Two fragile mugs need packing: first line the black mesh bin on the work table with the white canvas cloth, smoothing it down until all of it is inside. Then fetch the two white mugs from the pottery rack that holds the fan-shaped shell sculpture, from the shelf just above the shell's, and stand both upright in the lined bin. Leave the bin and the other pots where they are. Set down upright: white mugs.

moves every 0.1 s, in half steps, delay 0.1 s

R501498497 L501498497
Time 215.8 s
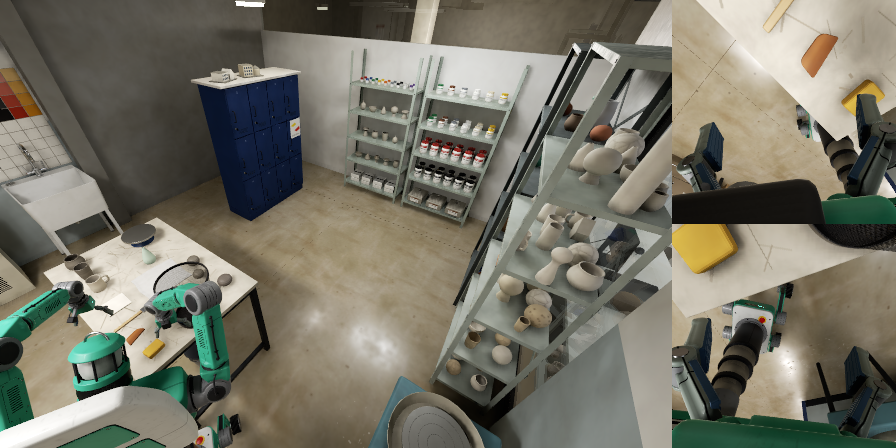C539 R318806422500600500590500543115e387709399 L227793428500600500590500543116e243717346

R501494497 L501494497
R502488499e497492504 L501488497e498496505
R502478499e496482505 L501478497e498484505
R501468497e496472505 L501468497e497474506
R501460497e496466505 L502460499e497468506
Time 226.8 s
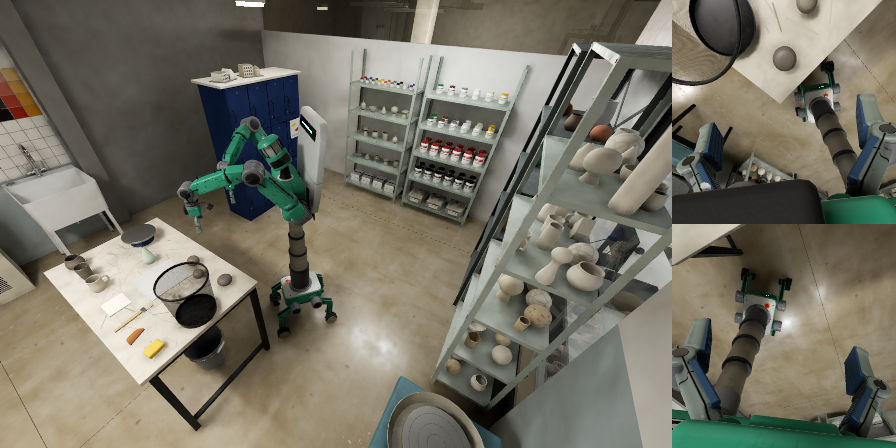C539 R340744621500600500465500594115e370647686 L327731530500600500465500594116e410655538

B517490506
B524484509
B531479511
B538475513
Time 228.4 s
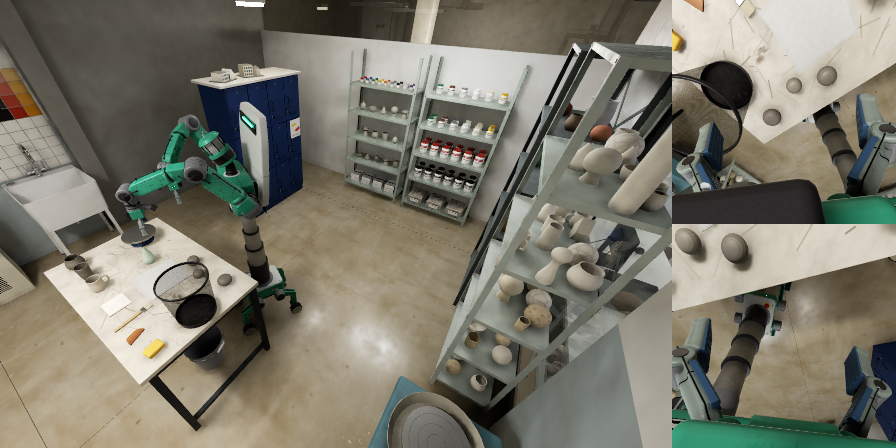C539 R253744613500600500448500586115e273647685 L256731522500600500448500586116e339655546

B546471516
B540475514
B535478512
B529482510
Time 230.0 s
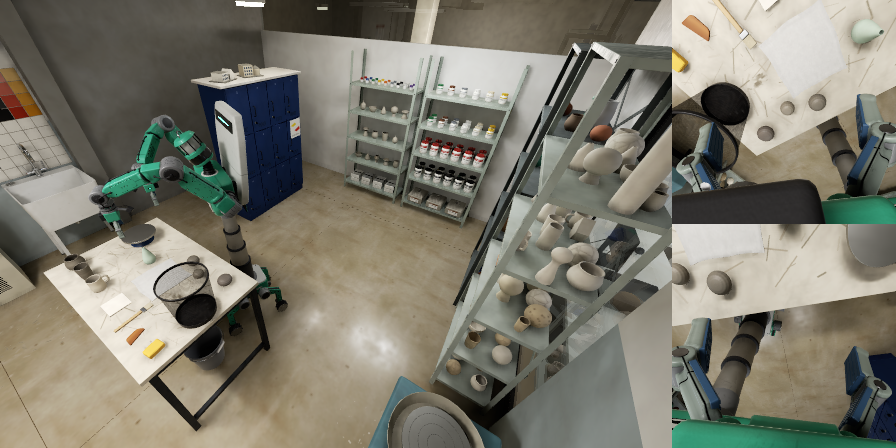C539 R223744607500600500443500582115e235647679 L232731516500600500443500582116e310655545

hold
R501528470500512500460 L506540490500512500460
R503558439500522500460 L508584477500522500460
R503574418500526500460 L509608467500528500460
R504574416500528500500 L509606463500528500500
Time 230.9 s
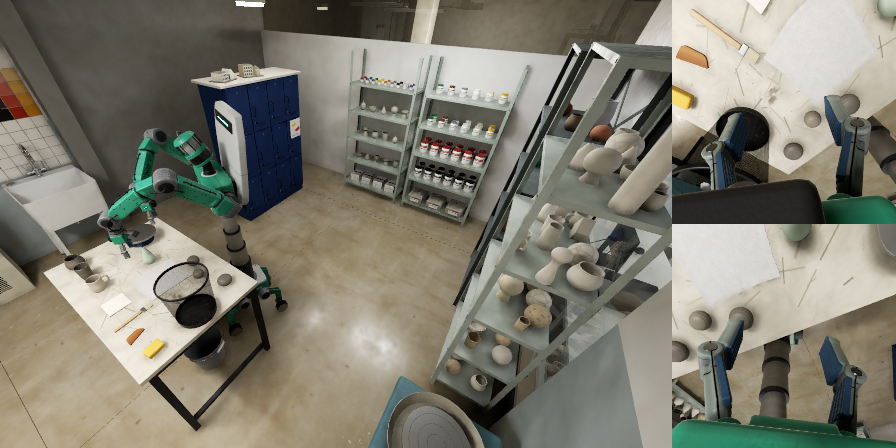C539 R223766584501600501468499595072e236658648 L234762507500600501469499595076e304666532

R502592453498520501500e494568423 L504602486498520501500
R502596462497512502500e489572431 L503604489498510501500
R501600477e471578448 L502604495
R499600487e455584461 L502602499
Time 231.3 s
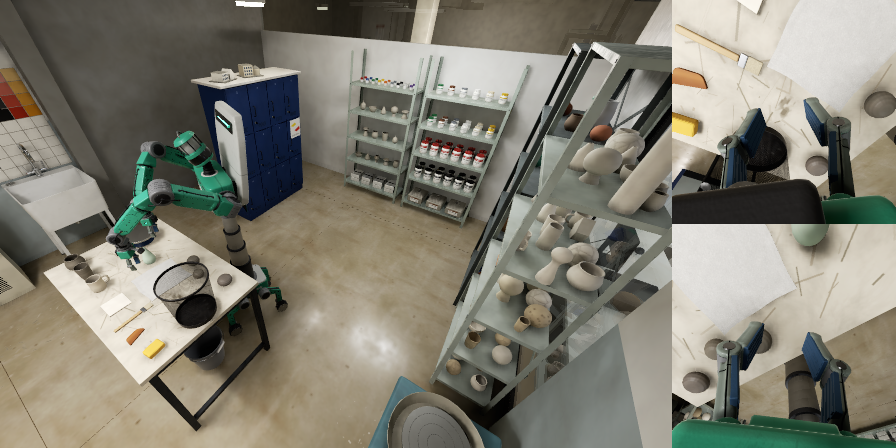C539 R224786573500600501483499599042e235671632 L235785503500600500483500599042e298677525

R500604496e452588467 L502602503
R500604500e459588468 L502604503
R502604503e464590472 L502606503
R503598505e470588478 L501598502
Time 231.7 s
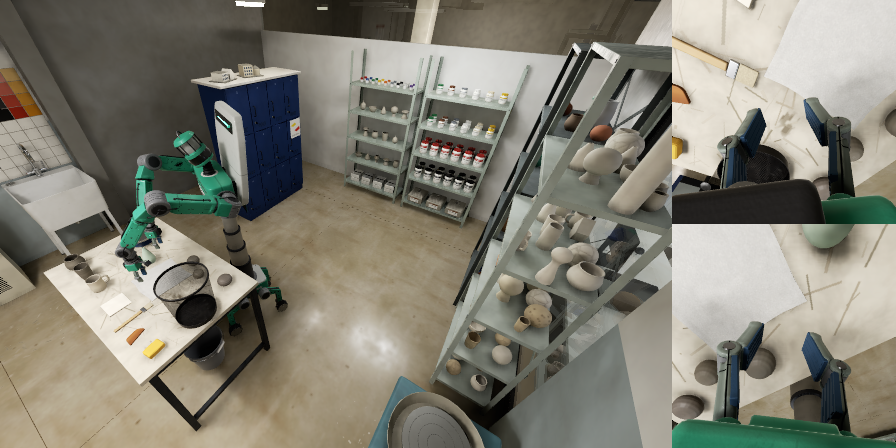C539 R223808570500600500483500599042e227688625 L235808502500600500483500599042e290691522

R500560504e482558487 L502560503
R500520504
hold
L503494505
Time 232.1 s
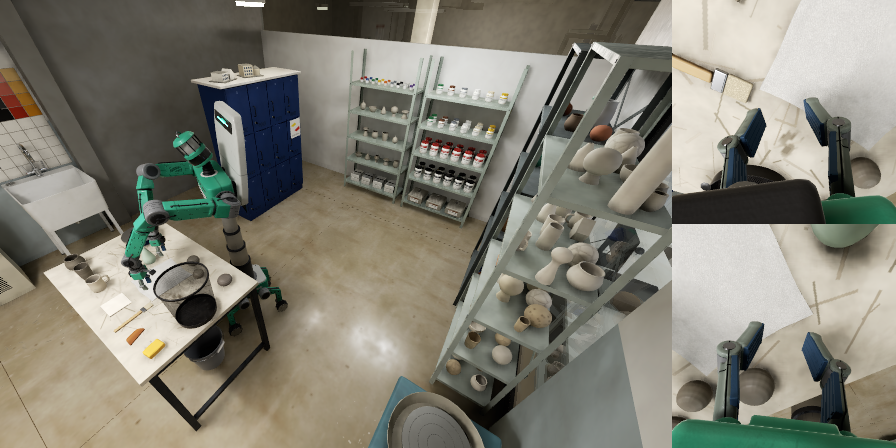C539 R223822570500600500483500599042e223699622 L235823502500600500483500599042e286701521

R502496503500500500500
hold
L499496503
L500494504
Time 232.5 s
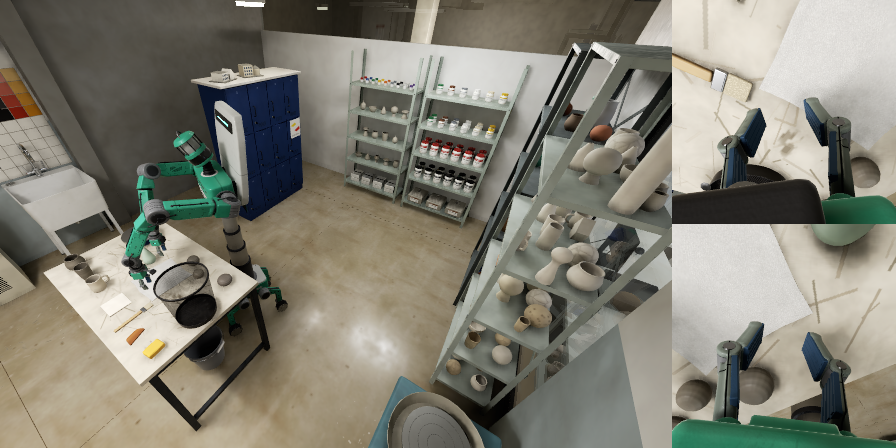C539 R224822570500600500483500599042e223699622 L235822502500600500483500599042e286701521

hold
hold
hold
R499530503e488536495 L502530503
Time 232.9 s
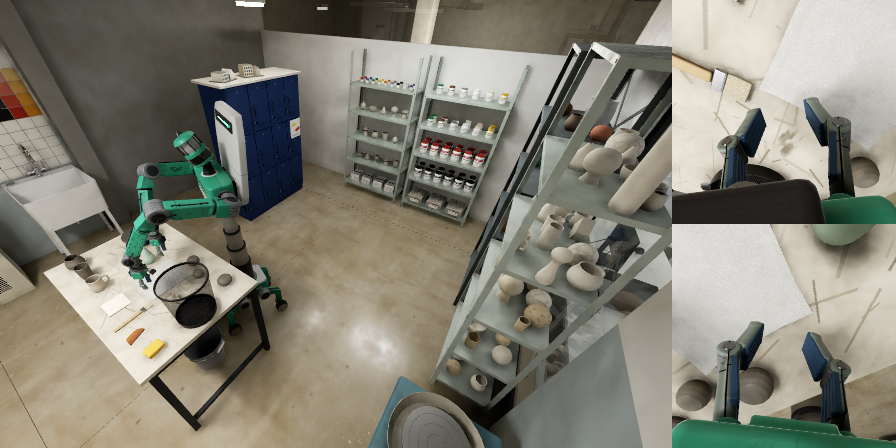C539 R224822570500600500483500599042e223699622 L235822503500600500483500599042e286701521

R498564505500498500500e479568491 L503564505
R499584507e476584493 L503584505502498499500
R497578506e479580496 L499576503
R499558507e485566497 L503556505
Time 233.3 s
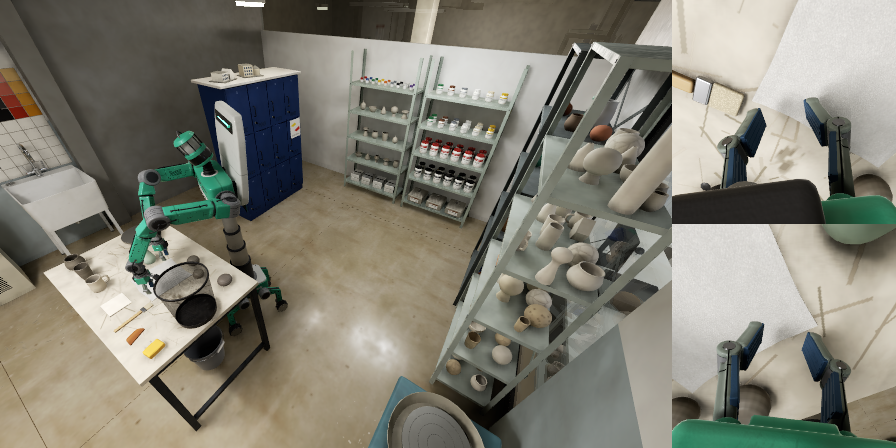C539 R223836571500600500482500598042e220710620 L235836503500600501482499598042e284711520

R500538504 L503536505
R502526503 L502526503
R504522503 L502524503498500501500
R502514503 L501514502
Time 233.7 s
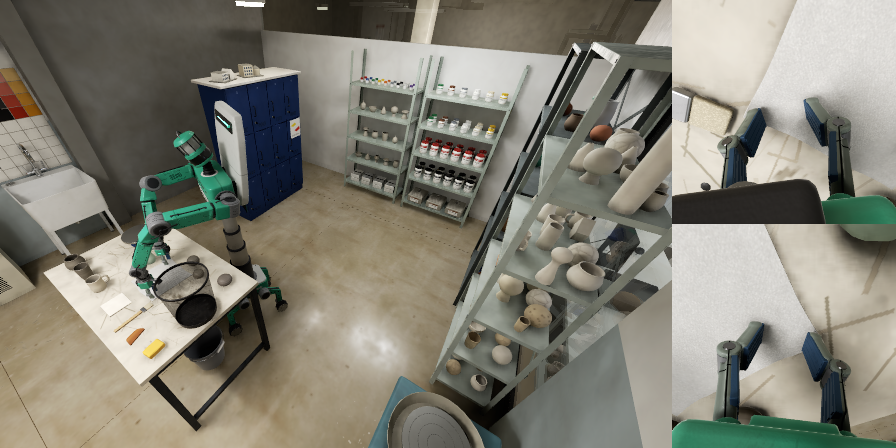C539 R223845571500600500483500598042e219719619 L236845503500600501482500598042e282720520

hold
hold
hold
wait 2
L502496503
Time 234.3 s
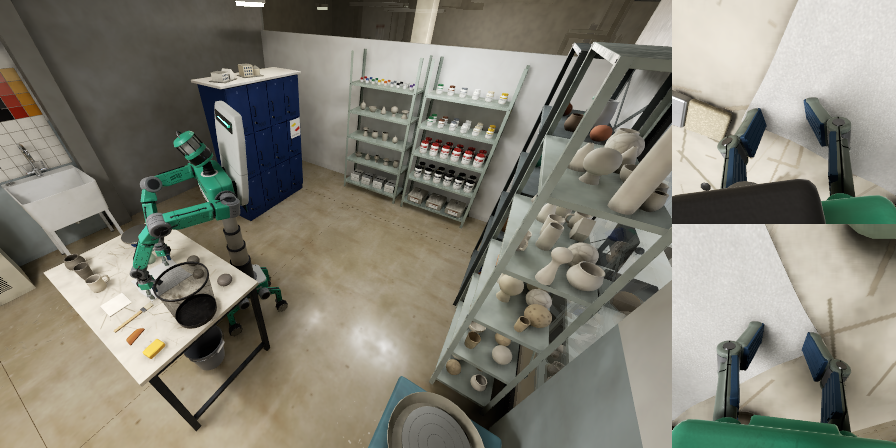C539 R223846571500600500482500598042e219721619 L235846503500600500482500598042e282722520

L503496505
hold
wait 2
R501502502 L501500502
R501506502 L501504502
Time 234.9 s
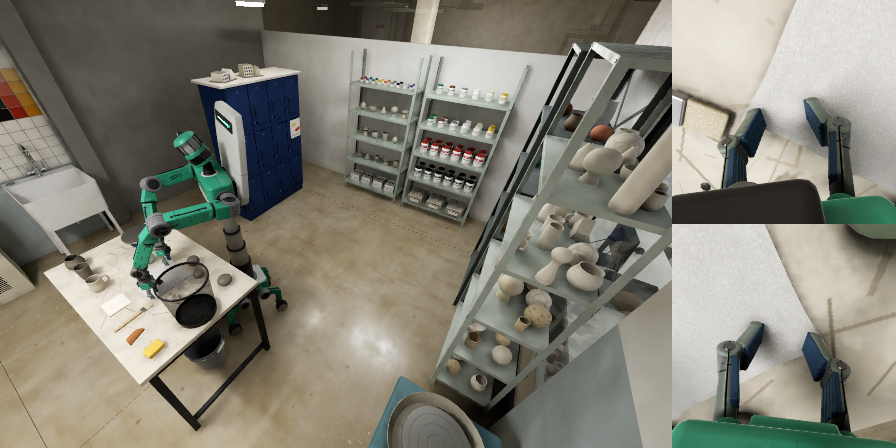C539 R223846571500600500482500598042e219721619 L236846503500600500482500598042e282721520

hold
hold
R501504497500500500490 L499502507500500500490
R502504492500500500490 L499502514500500500490
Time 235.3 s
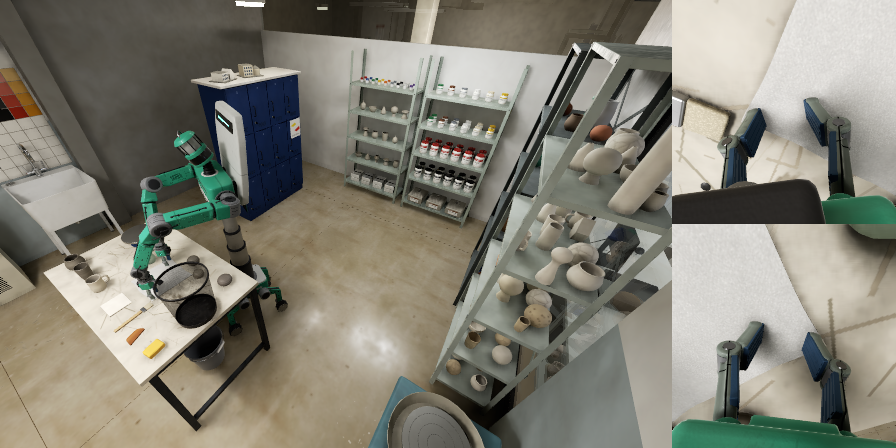C539 R223846571500600500482500598042e219721619 L236846503500600500482500598042e282722520

R505504488500500500490 L499502519500500500490
R505504488499500498490e490526506 L499502519
R505504488499500498490e486530508 L498502517500500500490
R504504486500500500490e490526508 L498502517500500500490
